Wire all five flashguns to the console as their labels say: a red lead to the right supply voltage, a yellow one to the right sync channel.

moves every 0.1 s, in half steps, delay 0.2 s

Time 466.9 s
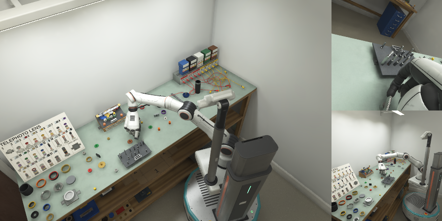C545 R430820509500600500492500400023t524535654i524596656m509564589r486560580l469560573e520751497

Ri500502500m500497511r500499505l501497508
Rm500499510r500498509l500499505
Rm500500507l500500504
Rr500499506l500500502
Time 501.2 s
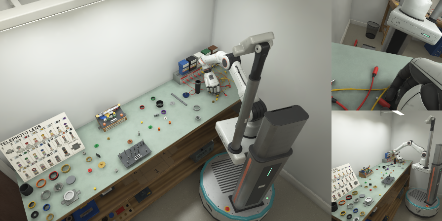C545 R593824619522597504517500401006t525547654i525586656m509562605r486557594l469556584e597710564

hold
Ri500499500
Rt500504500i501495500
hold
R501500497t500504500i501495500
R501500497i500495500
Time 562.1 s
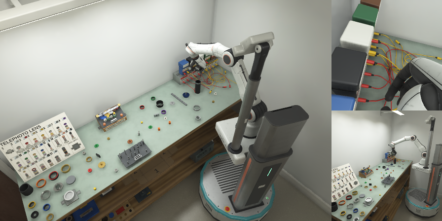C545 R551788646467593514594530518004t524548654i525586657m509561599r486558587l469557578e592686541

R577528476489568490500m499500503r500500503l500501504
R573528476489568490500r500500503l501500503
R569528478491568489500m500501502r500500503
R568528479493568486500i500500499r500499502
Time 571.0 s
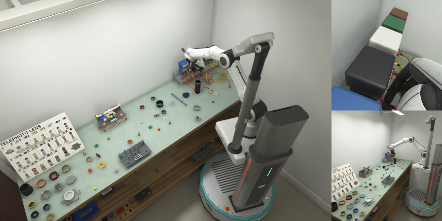C545 R546796661474595516584514552000t524555654i526580656m509564589r486561580l469559573e588693547

R497496507i505479487m500500499
R496496508t505521488i504479487
R496496508
R494496509
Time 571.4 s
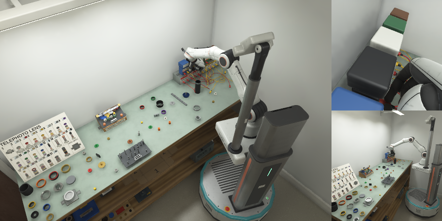C545 R546796661474595516584514552000t523555654i526580656m509564589r486561580l469559573e588694548

R492496510
R492496510
R494496509t504521488
hold
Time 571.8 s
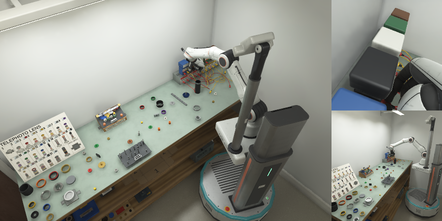C545 R545796662474595516584514552000t523555654i526580656m509564589r486561580l469559573e587695548

hold
hold
R498494501
R502494496
hold
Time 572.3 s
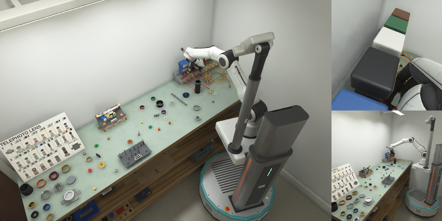C545 R545796662474595516584514552000t523555654i526580656m509564589r486561580l469559573e587695548

R502494496t503516491i503484491
R502496499t501506497i501494497
Rt500499500i500501500
R500496500t500499500
R502494499t500498500i500502500
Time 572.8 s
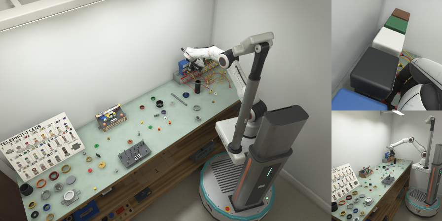C545 R545796662474595516584514552000t523555654i526581657m509564589r486561580l469559573e587694548

R510482489t500498500
R520466480498498501500
R537456473490488499500m500499502r500499501l500499501
R551458472483476499500t501497500i500502500m500499508r500496504l500499502
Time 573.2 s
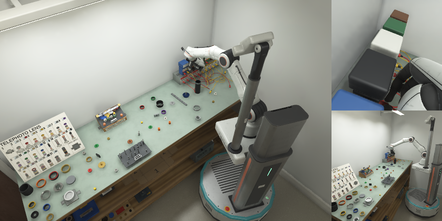C545 R547792660474595515584514553000t523553654i526582657m509564589r486561580l469559573e589691545

R567478475474466500500t501491500i499507500m500497510r500497509l501498508
R582500479468458502500i499507500m500498510r500500507l500499506
R581516485470454505500m500500508r500500504l500499503
R576518488474452508500m500500503r500500503l500500502
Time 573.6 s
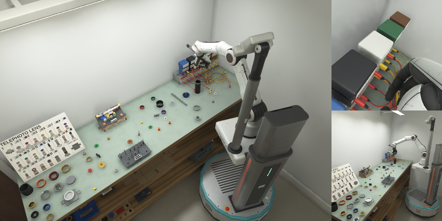C545 R562788653473595488566528570009t524544654i525589657m509561601r486558588l469557579e599685543

R572520489478450510500m500501503r500500503l501500502
R567522489482450512500r500500503l501500502
R566520488488448515500r500500503l501500502
R565520486495448518500l500500502
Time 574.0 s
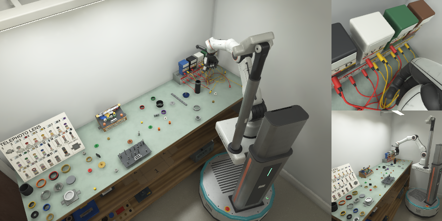C545 R577793649475589463533544583011t524543654i525590657m509562605r486558592l469557582e608686548

R564520484499450517500r500499502l500499502
R562522485502450518500
R561520484508452519500l501499501
R563518483513454520500
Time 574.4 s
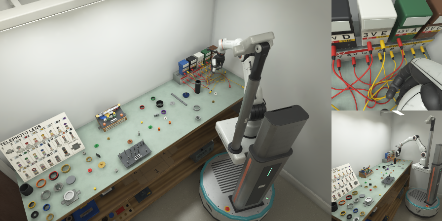C545 R590797646480586454497546589011t524543654i525590657m509562605r486557594l469556584e617687550

R566518480518456520500
R568520479521458517500
R568520477524462515500
R572522474529466515500
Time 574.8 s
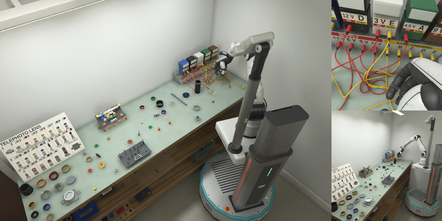C545 R604802642483589459462533586011t524543654i525590657m509562605r486557594l470555584e627687550

R576526474532470512500
R580530472532474508500
R573532473528480506500
R562534478521486503500
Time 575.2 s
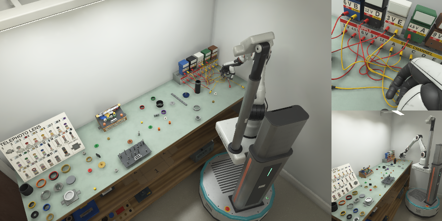C545 R620808638483596477440509580011t524544654i525590657m509562605r486557594l470555584e636685547

R541538485513492501500
R519536492
R505522497499500498500
hold
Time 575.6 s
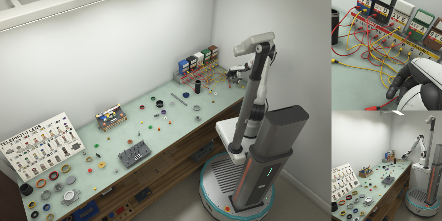C545 R629816635482597486435499576011t524543654i525590657m509562605r486557594l470555584e642687548

hold
hold
hold
hold
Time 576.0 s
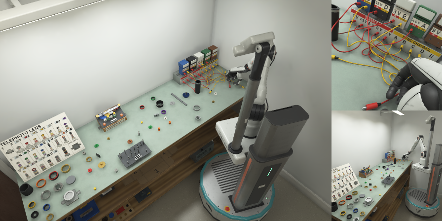C545 R630817635483597485435500576011t524543654i525590657m509562605r486557594l470555584e642688549

R498498497
hold
hold
R499498498
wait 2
R487514487498500501500
R477528477498500504500
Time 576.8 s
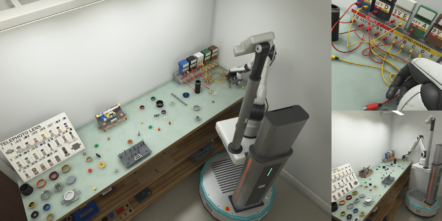C545 R629817635483597485435500576011t524543654i525590657m509562605r486557594l470555584e642688548

R481530479
R490524488
R497516495
R499508498
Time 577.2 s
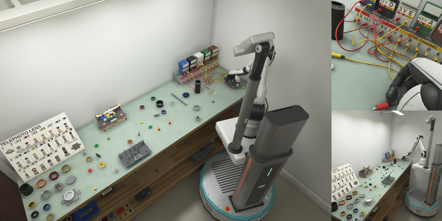C545 R625824631481597484435500576011t524544654i525590656m509562605r486557594l470555584e641689550

R501504497t500500501
hold
hold
hold
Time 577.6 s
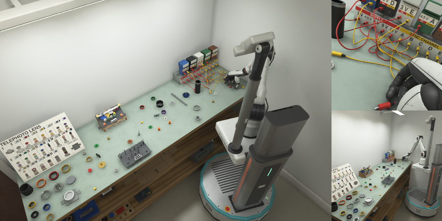C545 R625824631481597484435499576010t525544654i525590656m509562605r486557594l470555584e641689551

R501502497t499499502
Rt500504501i500496501
hold
R501502497i501495500
Rt500503500i501495500
R499500496i500495500
Rt499502500i500495500
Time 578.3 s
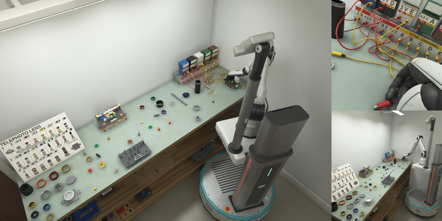C545 R625824631481597484435499576004t525547654i526585657m509562605r486557594l470555584e641689550

Rt499503500i500495500
Rt500499500i500498500
R501502497t501502499i501497498m499500499r500500498l500500499
Rt501506497i501494496m500500496r500500496l501501496
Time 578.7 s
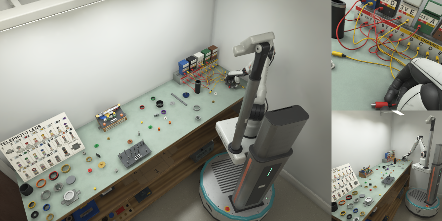C545 R625824631481597484435499576000t524550654i526580657m509562605r486557594l470555584e641689550

R501500497t501510496i502491495m500500495r500500496
Rm500500495r500500496l501501496
Rt501510496i502492496m500500496r500500496l501501496
Rt501509497i501493497m500500496r500500496
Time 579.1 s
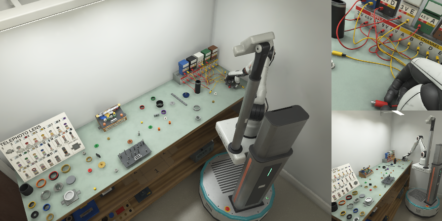C545 R625824631481597484435500576000t525551653i527578655m509562600r486557590l470556581e641689550

Rt501510496i501492496m500500496r500501496l500501497
Rm500500496r499501496l500501497
Rt501511496i501491496m500500496r499501496l500501497
R499498498m500500496r499501496l500501497
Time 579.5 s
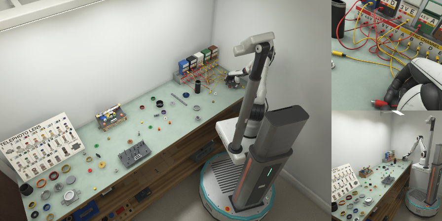C545 R625824631481597484435500576000t525551654i527578655m509562595r487557585l470558576e641689550

R499494498
R499492498t500505498i501495498m500500499r500501500l500500499
R500488500t500500499i500500499m500500502r500500502l500499502
R502488499t500499499i500501499
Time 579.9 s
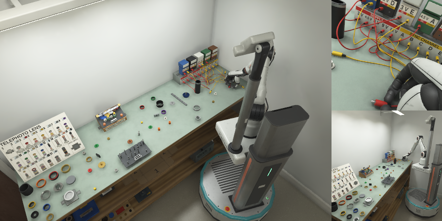C545 R625823631481597484435500576000t525552654i526578656m509562591r486558581l469559573e641689550

R501486497t500498499i500501499
R507482503t501498500i500502500
R517474515t501497500i500502500
R521476517t500493500i499509500m500499504r500499503l501498503
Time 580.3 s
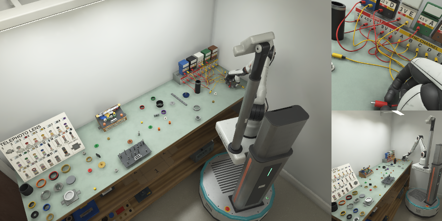C545 R626820632481597485435499576000t525549654i526580655m509562593r486558583l469558575e641688549

Rt499495501i499508501m500500508r500499506l501497504
Ri499506501m500500509r500499505l501497504
Rm500500507l501498504
Rr500500503l501500502
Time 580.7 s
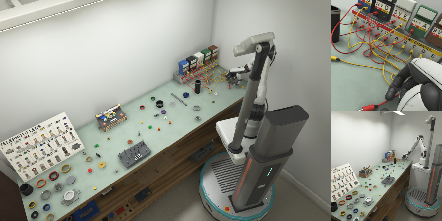C545 R628817634481597484435500576010t525544654i525588656m509562599r486557587l469555578e642688549

R499498491501500497500m499500503r500500503l501500502
R496500479502500496500r500500503l501500502
R490506473r500500503l500500502
R482518476r500501502l500501502
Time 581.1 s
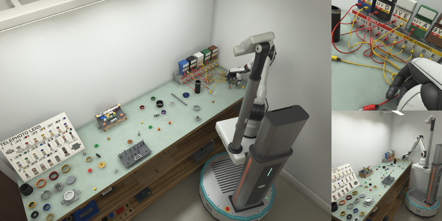C545 R628818632482597485435500576010t524543655i525590656m509561605r486556592l470554582e641687547

R482526480
R488526486l500501501
R496518493
R498510497
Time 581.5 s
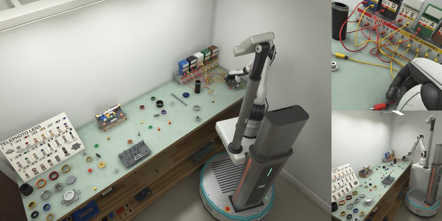C545 R625822628483597485435500576010t524543655i525590656m508561605r486557594l470555584e640687548

R499506498
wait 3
R499504498t499499501i499501501
R499502498t500502501i500498501
Rt500504501i500496501
Ri501495500
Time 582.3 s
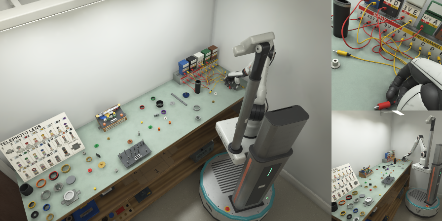C545 R625824628483597485435500576010t525543654i525590656m508561605r486557594l470555584e640687548

Rt499503500i500495500
Rt499503500i500495500
Ri500495500
R501502497t500503500i501495500
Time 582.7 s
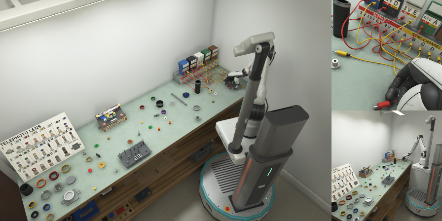C545 R624824628483597485435500576003t524548654i525584657m508561605r486557594l470555584e640687548

Rt500503500i500495500
Rt500499500i499500500
Rt500502499i500497498m500501499r500500499l501500499
Rt501506497i501493496m500500496r500500496l501501496
